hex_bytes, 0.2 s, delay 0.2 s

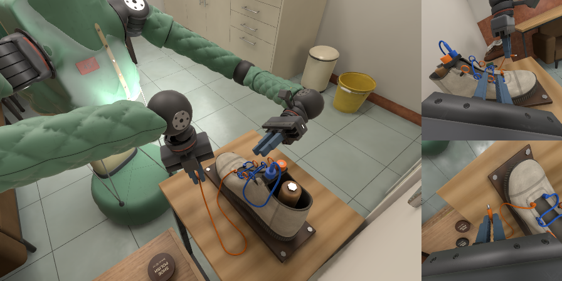R -50 492 330, 20 98 -7, 95 -17 25, 8. L 114 460 388, -72 17 -67, -48 59 65, 18. Camera 582, -3 73 68, 100 4 0

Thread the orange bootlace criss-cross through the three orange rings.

8968D47BC7827779AAFFA800800800800800800D52
